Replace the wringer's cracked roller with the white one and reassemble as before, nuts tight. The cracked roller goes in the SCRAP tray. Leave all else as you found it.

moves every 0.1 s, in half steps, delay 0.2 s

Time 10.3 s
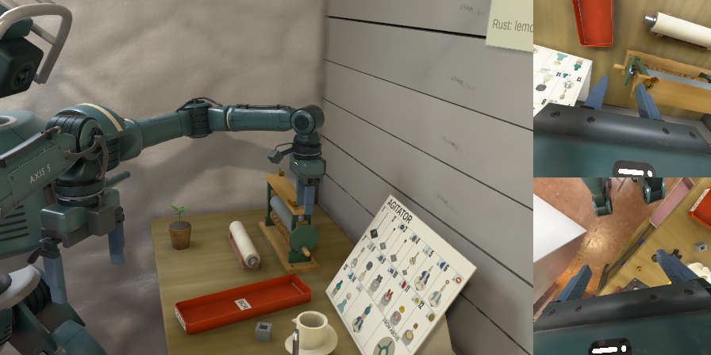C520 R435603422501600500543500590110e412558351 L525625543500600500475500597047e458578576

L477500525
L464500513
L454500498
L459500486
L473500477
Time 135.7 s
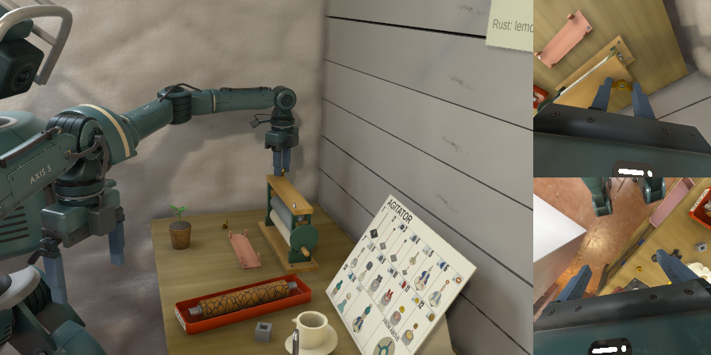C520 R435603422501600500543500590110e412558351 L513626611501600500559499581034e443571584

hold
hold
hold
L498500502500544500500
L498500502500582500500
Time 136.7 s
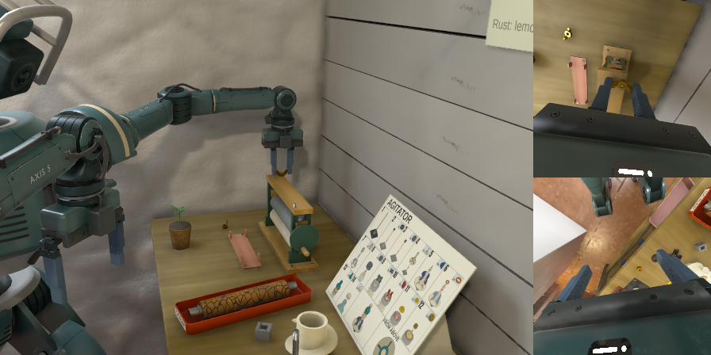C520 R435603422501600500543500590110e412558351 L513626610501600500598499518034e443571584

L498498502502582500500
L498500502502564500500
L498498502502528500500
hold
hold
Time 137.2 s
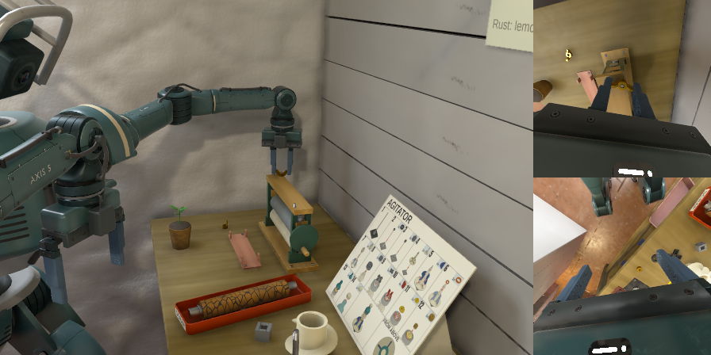C520 R435603422501600500543500590110e412558351 L513626610501600500598499482034e443571584

L498498502500504500514
hold
L498498500500504500500
L500500498
L502498500
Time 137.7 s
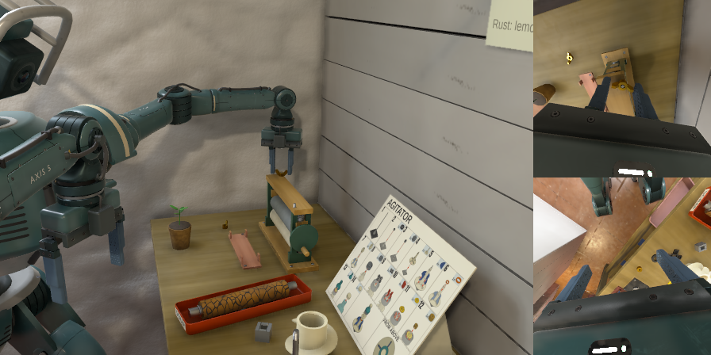C520 R435603422501600500543500590110e412558352 L513626611501600500598500479047e443571584

L500480500
L498458500500498500500
L492436500500486500500
L482430501500474500500
L464444501500466500500
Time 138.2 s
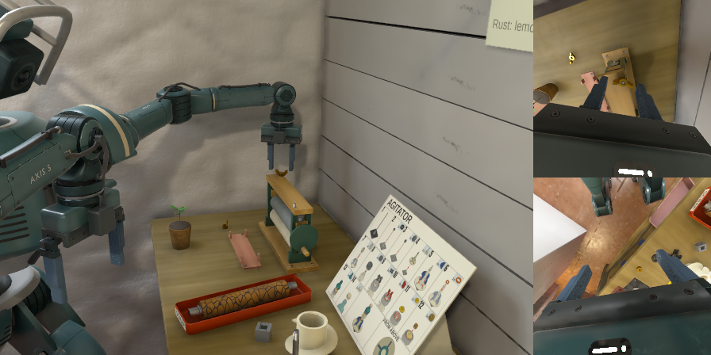C520 R435603422501600500543500590110e412558351 L513620611501600500598500479048e442570584

L448468502500464500500e447474516
L438492502500462500500
L438510502500462500500
L438520500500462502500
L438524500498464500500
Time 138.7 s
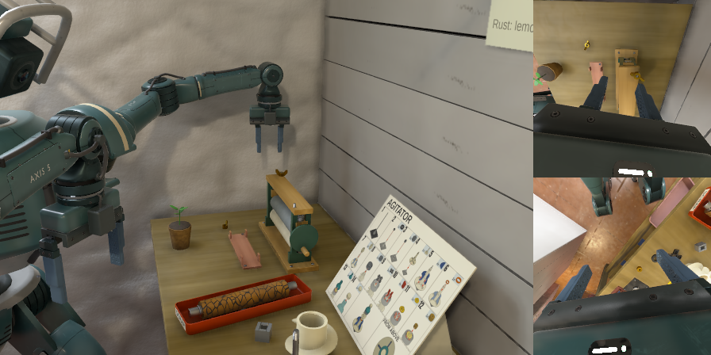C520 R435603422501600500543500590110e412558351 L501610611501600501599499511048e428563587

L440524502498464500500
L442526502500462500500
L446534502500462500500
L450540502500462500500
L456546502498464500500
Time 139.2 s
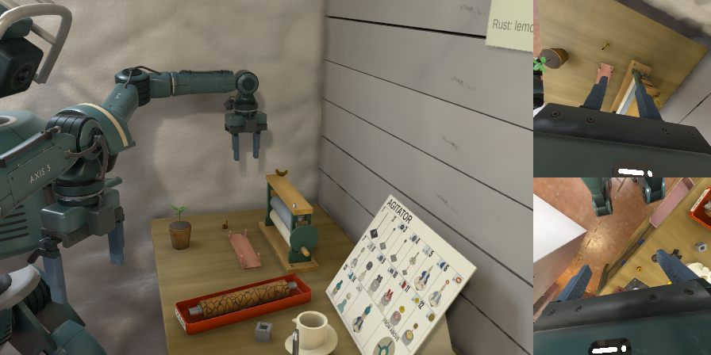C520 R435603422501600500543500590110e412558351 L486616611500600500591499541048e415560588

L462552499498464500500
L470556501500462500500
L476558501500462502500
L482560501500464502500
L486564501500464500500
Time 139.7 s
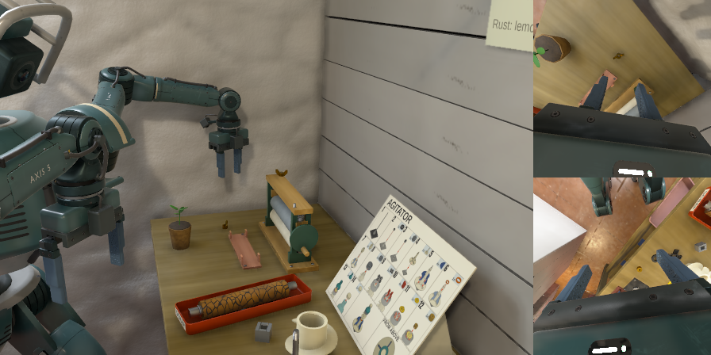C520 R435603422501600500543500590110e412558351 L474631612501600500569500573048e405560587

L490564500500464500500
L494564500500464500500
L498568500500464500500
L498570500500466500500
L500560500500478500500
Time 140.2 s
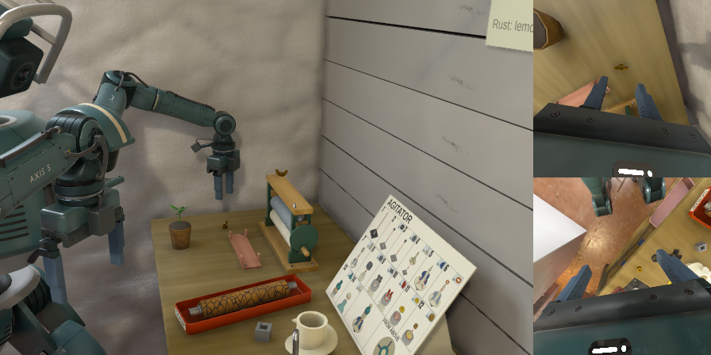C520 R435603422501600500543500590110e412558351 L471648612500600499540501592048e408563588

L500546500500490500500
L500524500
hold
L498500500502500500500
hold
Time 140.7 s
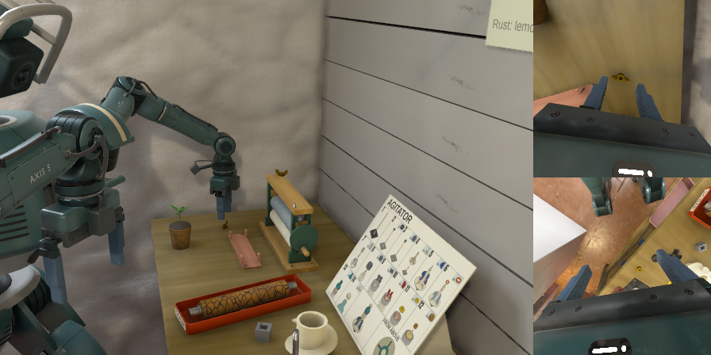C520 R435603422501600500543500590110e412558351 L471660612500600499527501596048e411566589

hold
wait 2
L502500500
hold
L502500500
hold
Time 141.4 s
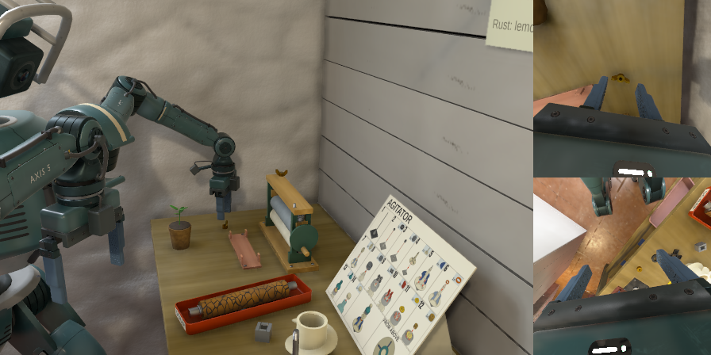C520 R435603422501600500543500590110e412558351 L471660612500600500527500596048e411566589

hold
L502518498
L502534496
L502540496
L500534498
L500520500
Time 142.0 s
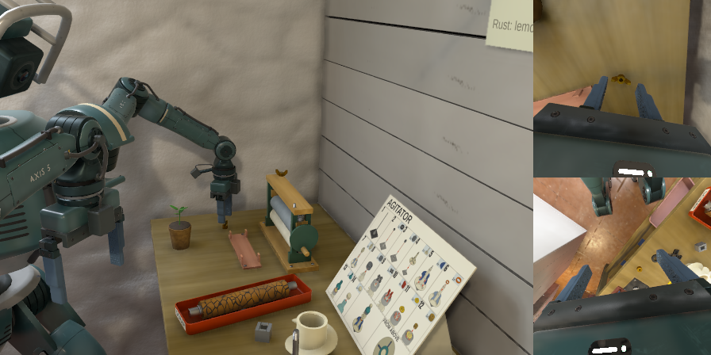C520 R435603422501600500543500590110e412558351 L472665611500600500527500596048e414568589

L500506500
hold
hold
L500500500500498500460
L500500500500498500460
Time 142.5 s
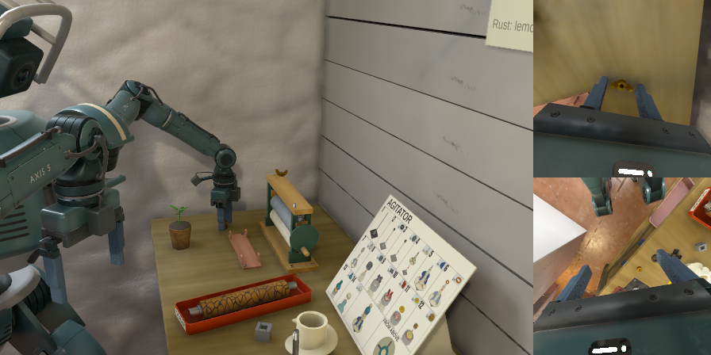C520 R435603422501600500543500590110e412558351 L471668611500600500527500596048e415569589

L500500500500500500460
L500500500500502500465
hold
hold
L500490498
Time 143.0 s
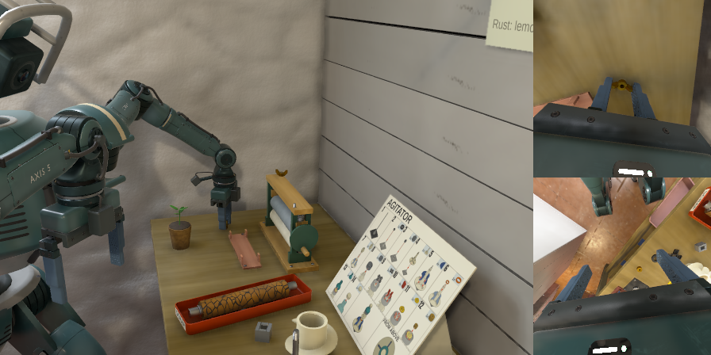C520 R435603422501600500543500590110e412558351 L471668611500600500527500596034e415569589

L502470496
L508446490500498500500
L519426479500494500500
L531418465498486500500
L538422452498476500500e496480496
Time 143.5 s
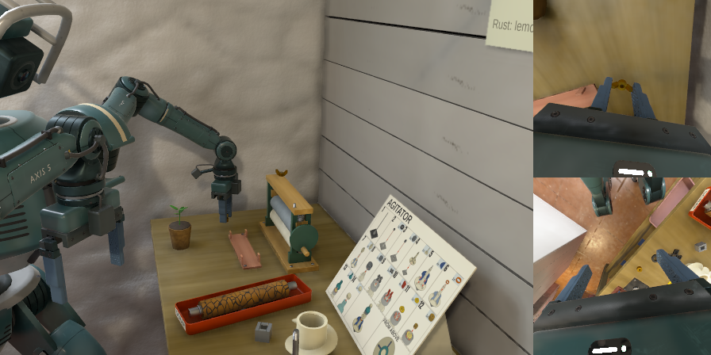C520 R435603422501600500543500590110e412558351 L473658608501600500525500597034e412565589

L544430442500470500500e506488498
L550436438500468500500
L553440434500466500500
L557446432500466500500
L557452430498466500500
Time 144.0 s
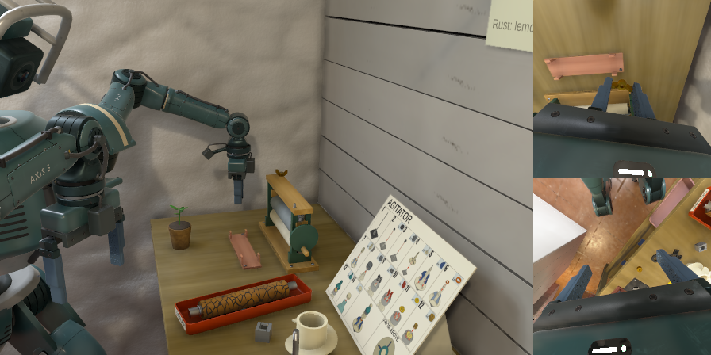C520 R435603422501600500543500590110e412558351 L484641595500600500502500600034e413561588

L559456428498466500500
L559458426500466500500
L561460426500468500500
L561462426500468500500
L561464424500466500500
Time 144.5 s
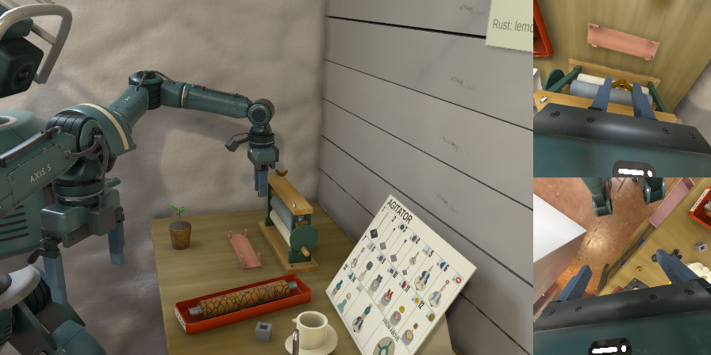C520 R435603422501600500543500590110e412558351 L501627574500600500469500595034e428563587

L559468426500468500500
L559470428500472500500
L550474440500480498500
L536480457500488498500
L521488475
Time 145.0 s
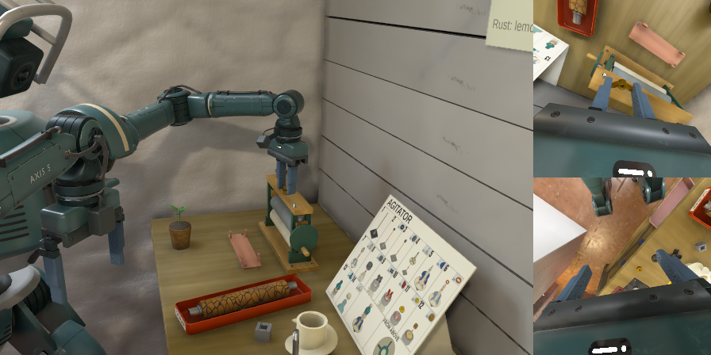C520 R435603422501600500543500590110e412558351 L516618555500600500445500584034e447574582

hold
L502500498
hold
hold
hold
L498512500
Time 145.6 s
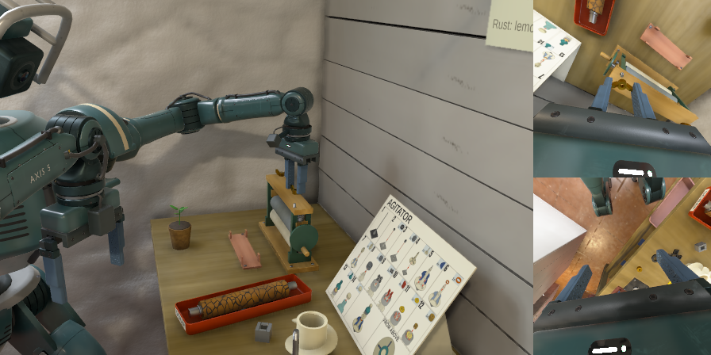C520 R435603422501600500543500590110e412558351 L519617552501600500444500583034e451576580

L498524500
L500528500
L500526500
L500518500
L500514500
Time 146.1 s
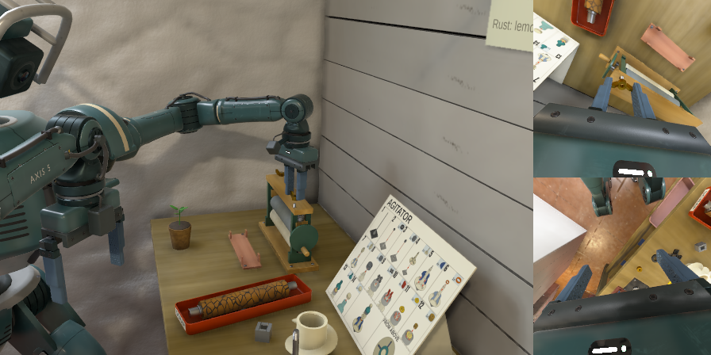C520 R435603422501600500543500590110e412558351 L519622552500600500444500583034e450576581

L500514500
L500516500500508500500
L500510502500546500500
L500508502500588500500
L502508500500608500500
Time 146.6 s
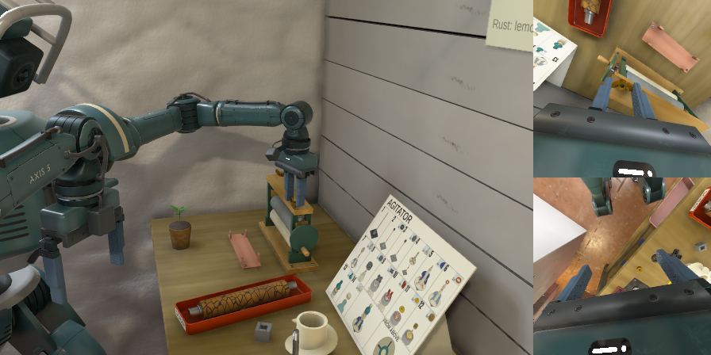C520 R435603422501600500543500590110e412558351 L519625552500600500455500589034e450576581

L502508500500612500500
L502508500500614500500
L502508500500608500500
L502508500500568500500
L502508500500526500500
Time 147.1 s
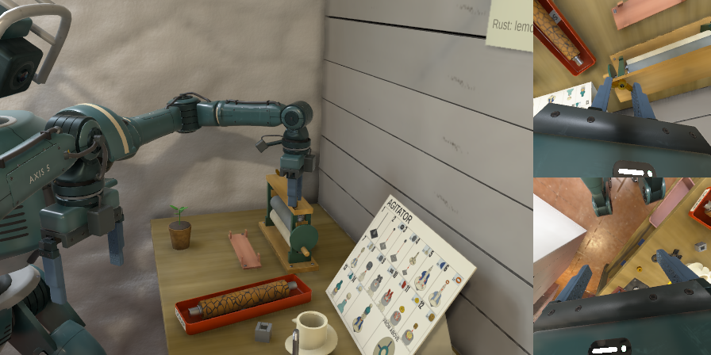C520 R434603422501600500543500590110e412558351 L519625552500600500550500587034e450576581

hold
hold
L502508500500502500514
hold
hold
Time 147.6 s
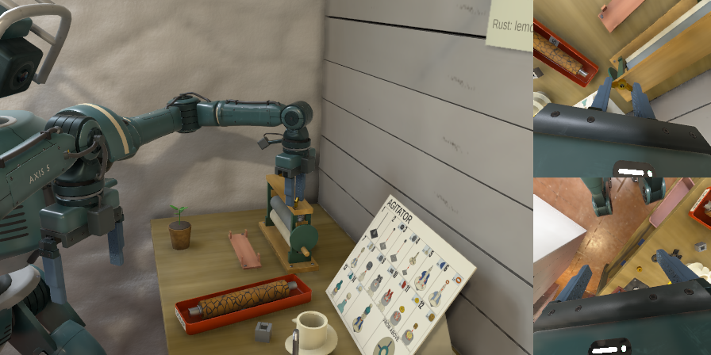C520 R435603422501600500543500590110e412558351 L519625552500600500560500580039e450576581

hold
L500498500
L498496500
hold
L494496504
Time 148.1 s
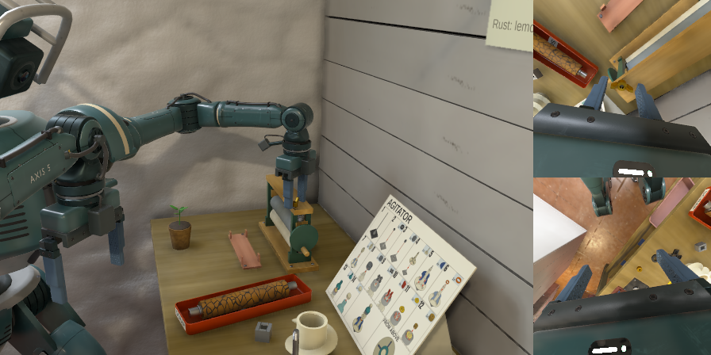C520 R435603422501600500543500590110e412558351 L519626552500600500560500580048e450576581

L488498508
L482500509
L478500507
L482500495
L489500480
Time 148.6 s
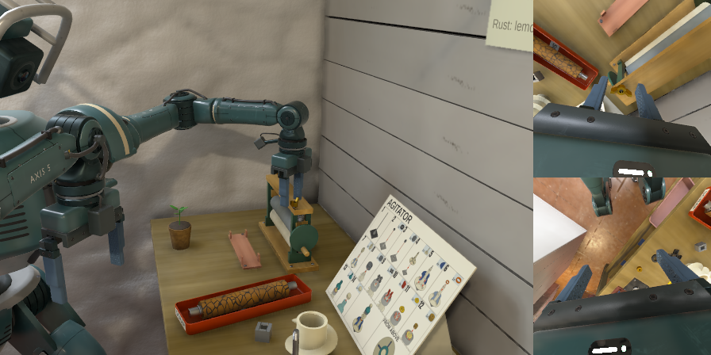C520 R435603422501600500543500590110e412558351 L515625553501600500560500580048e446573582

L509502472
L527502473
L531502471
L523500469
L503500472
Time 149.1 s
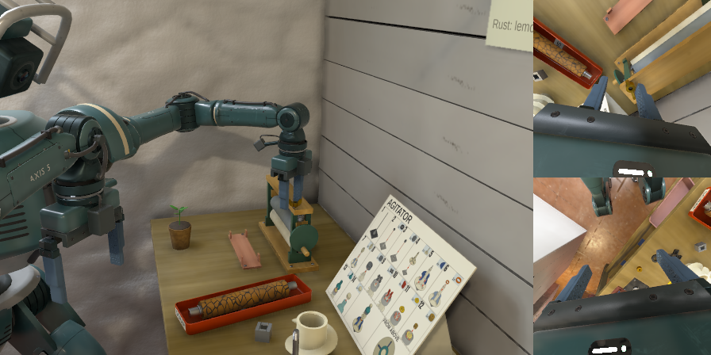C520 R435603422501600500543500590110e412558351 L518625547500600500560500580048e451577580

L489500468498502500500
L479498479
L472498489
L464500507
L463500523500500500500
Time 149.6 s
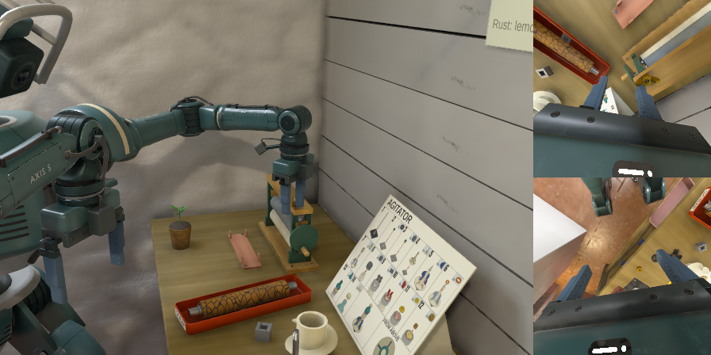C520 R435603422501600500543500590110e412558351 L515625541500600500561500580048e451577580

L471500529e465478517
L485500531
L503500530500502500500
L515500529
L525500519
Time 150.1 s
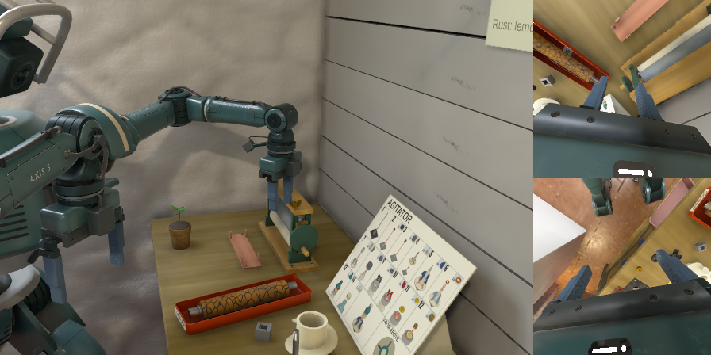C520 R435603422501600500543500590110e412558351 L510625548501600499561500579047e444572584

L530502505
L536502487
L535502475
L527500469
L509500470500502500500
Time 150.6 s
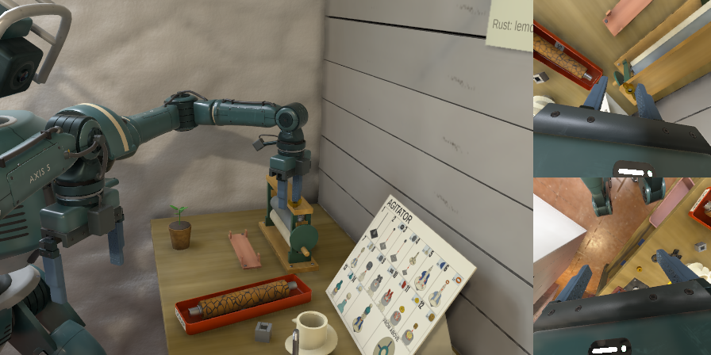C520 R435603422501600500543500590110e412558351 L518626548500600500561500579048e450576581

L491500470
L479500471
L471500487
L468500503
L467500517
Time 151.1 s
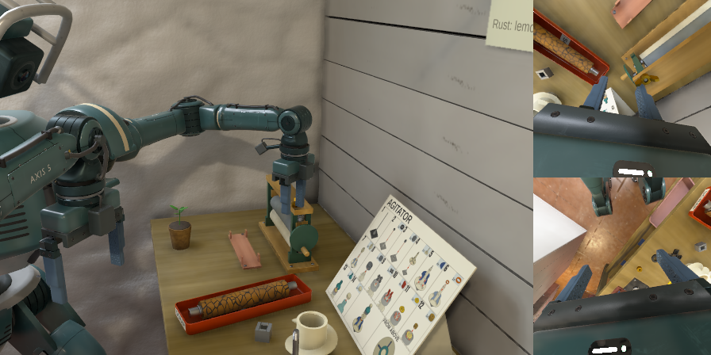C520 R435603422501600500543500590110e412558351 L516626542501600500562500578048e451577580

L467500527
L479500533500500500500
L497500532500502500500
L511500528
L521500523
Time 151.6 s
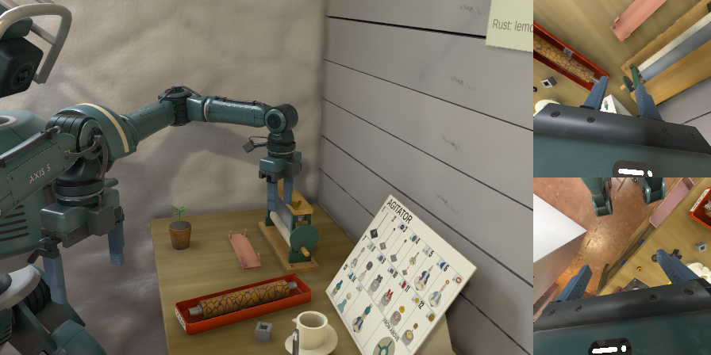C520 R435603422501600500543500590110e412558351 L510626548501600499563500578047e444571584

L530500509
L536502493
L535502479
L531500471
L513500465500502500500
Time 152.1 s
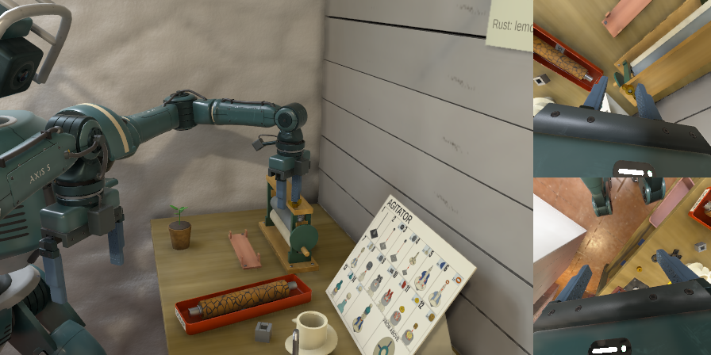C520 R435603422501600500543500590110e412558351 L517626549500600500563500578048e450576581

L495500470
L483500475
L475500481
L468500497
L465500515500502500500
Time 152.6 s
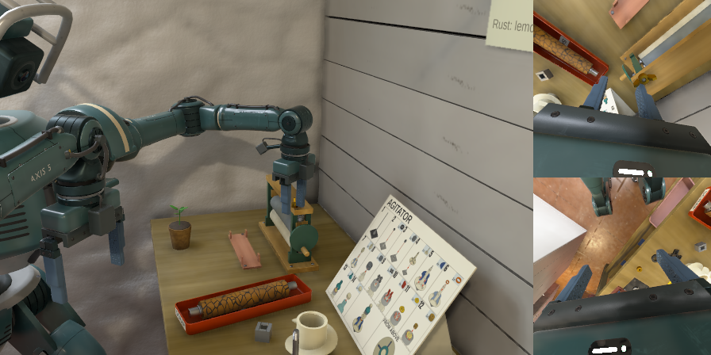C520 R435603422501600500543500590110e412558351 L516626542500600500563500577048e452577580

L467500525
L475500531
L493500534
L509500532500500500500
L519500523
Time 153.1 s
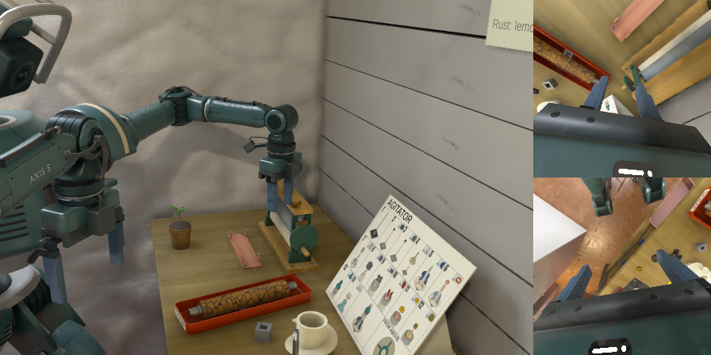C520 R435603422501600500543500590110e412558351 L510626548500600500564500577048e444571584

L523500517
L520500507
L514500503500500500500
L512500510
L515500515
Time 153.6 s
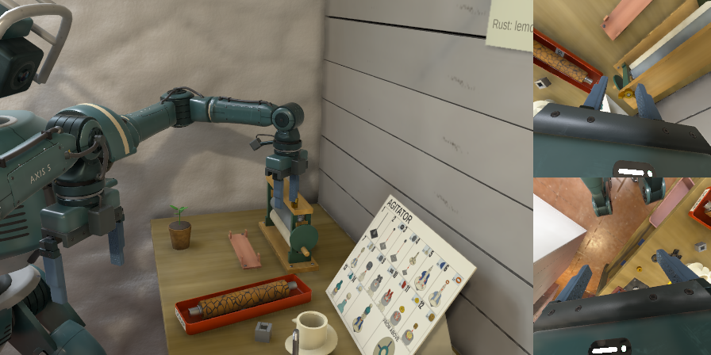C520 R435603422501600500543500590110e412558351 L514626551500600500564500577048e446573583

L520500505
L522500491
L516500489
hold
hold
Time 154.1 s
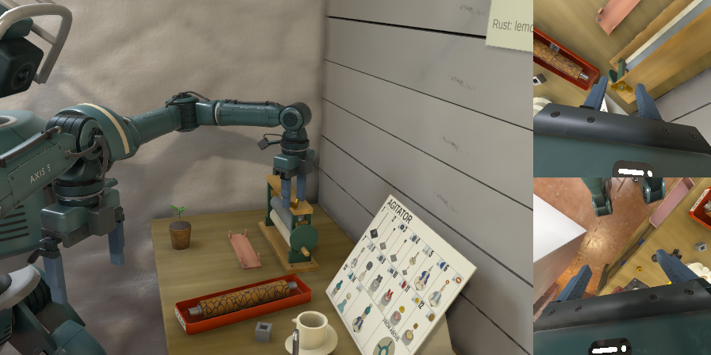C520 R435603422501600500543500590110e412558351 L519626552500600500564500577048e450576581

hold
L500502500500500500460
L500502500500500500460
L500500500500500500460
L500500500500500500465
hold
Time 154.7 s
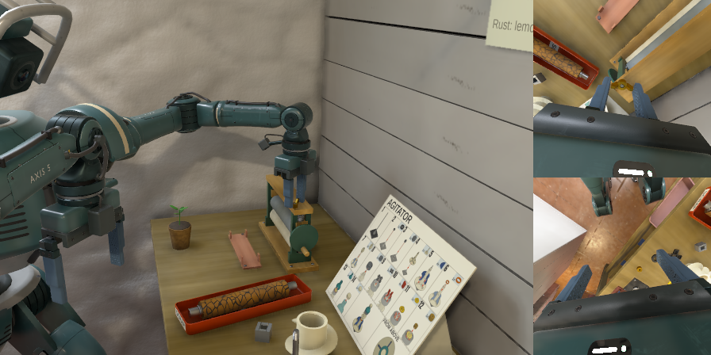C520 R435603422501600500543500590110e412558351 L519626552501600500564500577034e450576581

hold
L500500500500522500500
L500500500500562500500
L500500500500592500500
L500500500500602500500
L500500500500604500500
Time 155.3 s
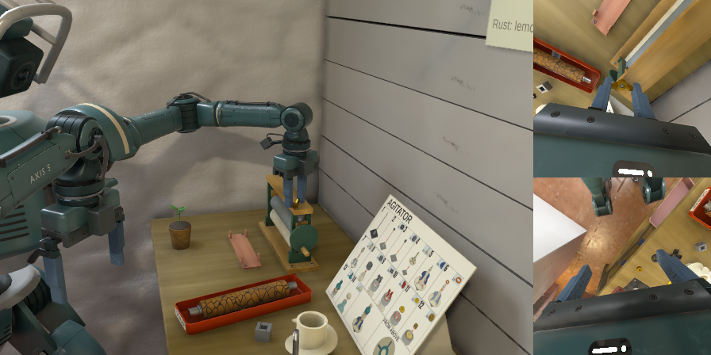C520 R435603422501600500543500590110e412558351 L519626552500600500584500555034e450576581

L500500500500604500500
L500500500500580500500
L500500500500542500500
hold
hold
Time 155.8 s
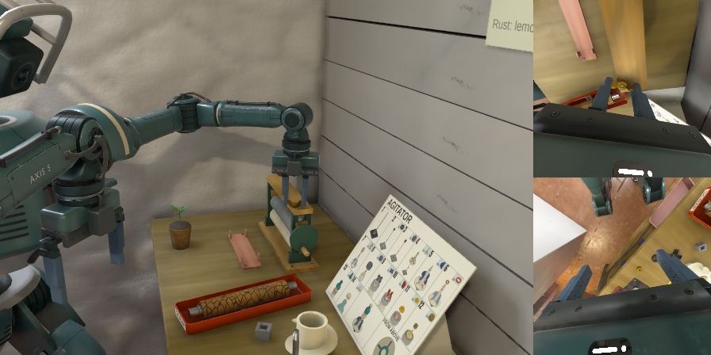C520 R435603422501600500543500590110e412558351 L519626552500600500597500476034e450576581

L500500500500502500518
hold
hold
hold
hold
hold
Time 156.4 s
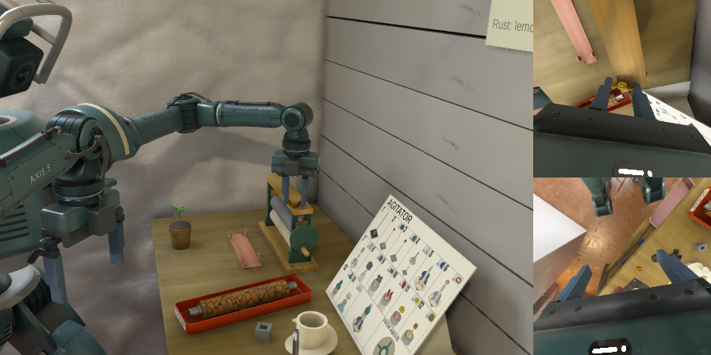C520 R435603422501600500543500590110e412558351 L519626552500600500596500474037e450576581

hold
hold
L500496500
L500478500
L498458498500496500500
L484436491500486500500
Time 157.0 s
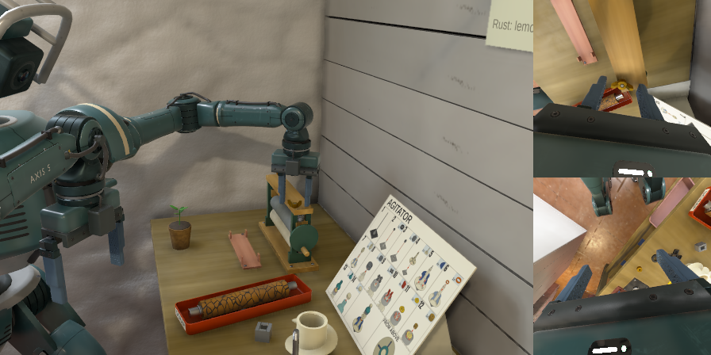C520 R435603422501600500543500590110e412558351 L519624552500600500596500473052e450576581

L467424481500476500500
L451428470500470500500
L440446462500470500500
L447466468500478500500e482492511
L461480477500488502500
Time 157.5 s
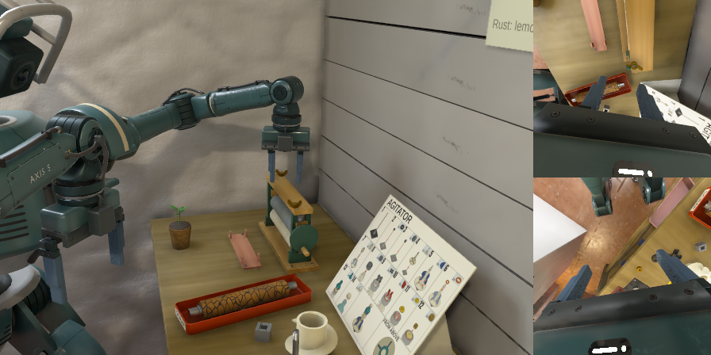C520 R435603422501600500543500590110e412558351 L509607546501600500600499494052e447573582

L479492487
hold
hold
hold
L518508511500502500496
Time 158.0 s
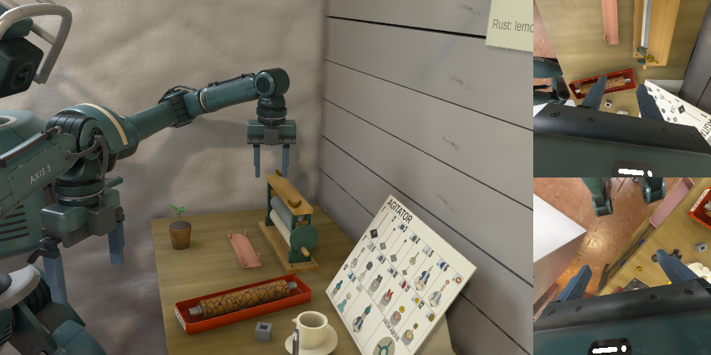C520 R435603422501600500543500590110e412558351 L504605543500600500600500499052e445573583

L537518523500508500500
L555538532500516500500
L562556538500520500500
L551570532500520500500
L535576523500516498500
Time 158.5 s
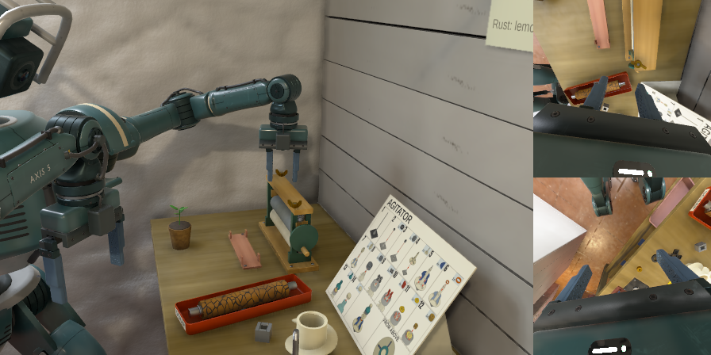C520 R435603422501600500543500590110e412558351 L513610548500600500600500491048e448574582

L518564511
L506544504
L500522500
hold
L500500500
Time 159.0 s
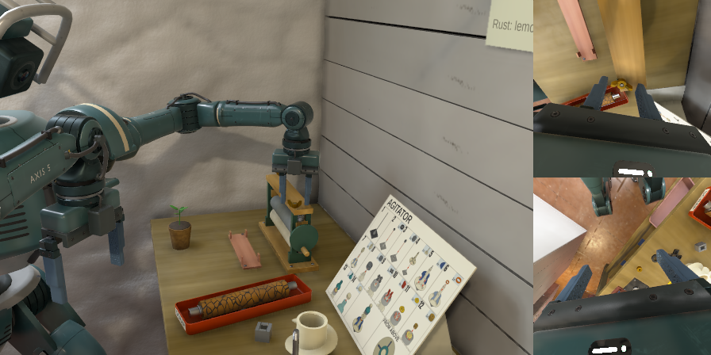C520 R435603422501600500543500590110e412558351 L519626552500600500598500482048e450576581

hold
L500500500500500500460
L500500500500500500460
L500500500500500500460
hold
L500500500500506500500
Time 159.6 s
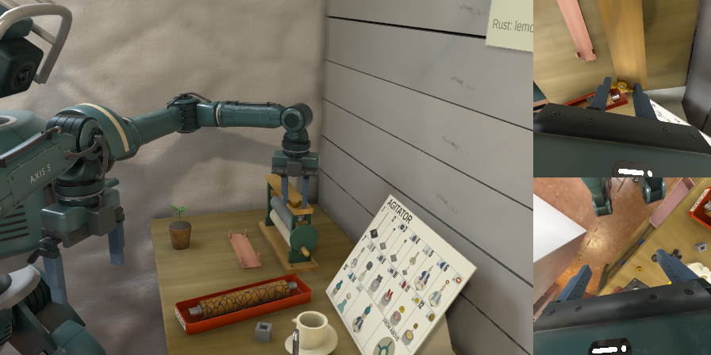C520 R435603422501600500543500590110e412558351 L519626552500600500598499483034e450576581

L500500500500528500500
L500500500500548500500
L500500500500540500500
hold
hold
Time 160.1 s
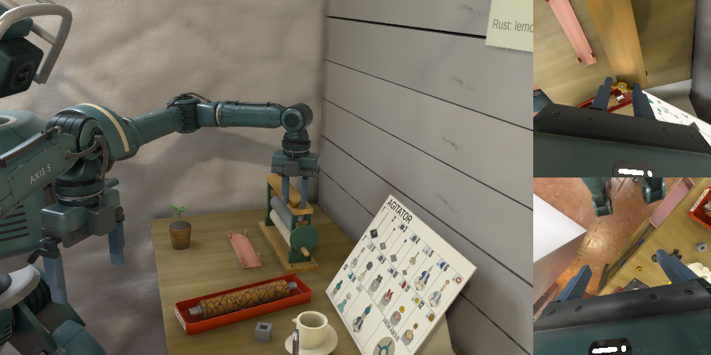C520 R435603422501600500543500590110e412558351 L519626552500600500593499463034e450576581

hold
L500500500500504500518
hold
hold
hold
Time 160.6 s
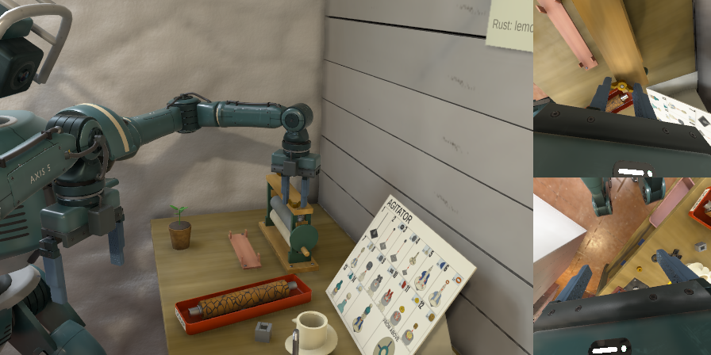C520 R435603422501600500543500590110e412558351 L519626552500600500591500459045e450576581

hold
hold
L500488500
L500468500
L492446494500494500500
L477430487500482500500
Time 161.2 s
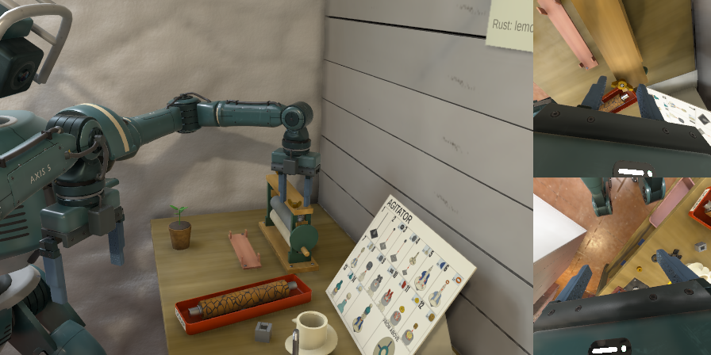C520 R435603422501600500543500590110e412558351 L519623552500600500591500459052e450576581

L459428476500472500500
L443438464500468500500
L441456464500472500500
L453472472500482502500
L471486483500492502500
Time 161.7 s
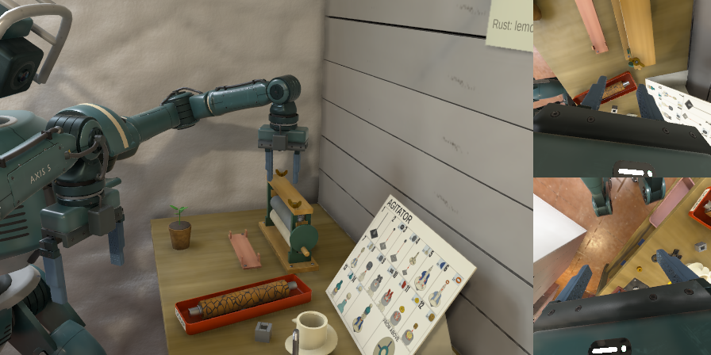C520 R435603422501600500543500590110e412558351 L508607545501600500598499480052e446573583

L488494490
hold
L500500500
hold
hold
